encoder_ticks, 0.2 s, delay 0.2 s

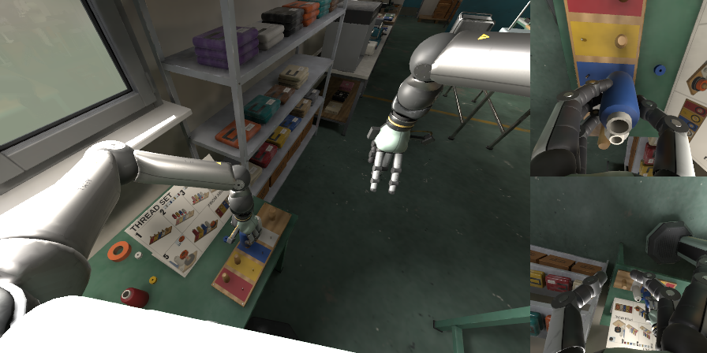R joints 120 32 -123 86 -74 25 -40, 607 -249 1221, 3 0 -100, -100 0 -3, 34, tips 0 -27 145, 23 103 129, 0 25 147, -23 102 130. L joints 75 31 -108 99 -67 -16 47, 454 141 926, 0 0 -100, 35 94 0, 40, tips 0 31 145, 23 -17 147, 0 -28 146, -23 -15 146. Torso joints 923. Base. Camera 134 12 1647, 65 11 -75, 16 -99 0
3410,2410,646,3023,1202,2327,1597,34,0,-27,145,23,103,129,0,25,147,-23,102,130,2906,2396,824,3178,1284,1861,2579,40,0,31,145,23,-17,147,0,-28,146,-23,-15,146,923,0,0,2048

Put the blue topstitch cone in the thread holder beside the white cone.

3410,2410,646,3023,1202,2327,1597,34,0,-27,145,23,103,128,0,25,147,-23,103,129,2894,2393,819,3165,1296,1853,2568,26,0,15,141,23,-8,144,0,-20,144,-23,-7,144,923,0,0,2048
